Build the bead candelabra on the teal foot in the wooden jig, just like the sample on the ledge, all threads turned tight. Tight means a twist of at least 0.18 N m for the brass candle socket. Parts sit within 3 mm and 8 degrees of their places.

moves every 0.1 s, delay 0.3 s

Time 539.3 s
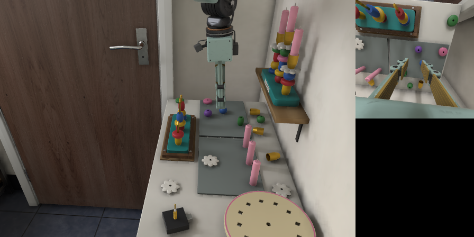C533 R541628483505600497510503599049e454489421

R501505501502500499500
hold
R500501499
hold
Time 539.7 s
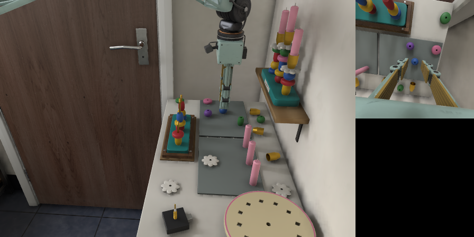C533 R543632489499600499507501600049e458502422

hold
hold
hold
R500500499
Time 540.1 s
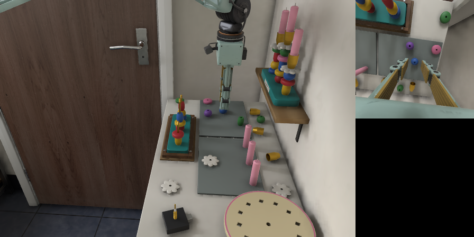C533 R543633488500600500508500600049e458501422

hold
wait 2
R500511500
R500521500
R500523500
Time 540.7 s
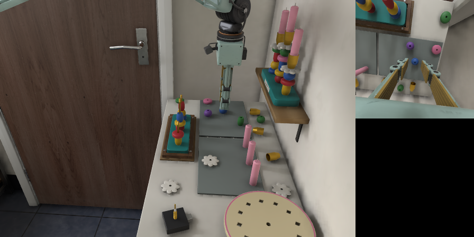C533 R543633488500600500508500600049e458500422

R500513501
hold
R500503500
hold
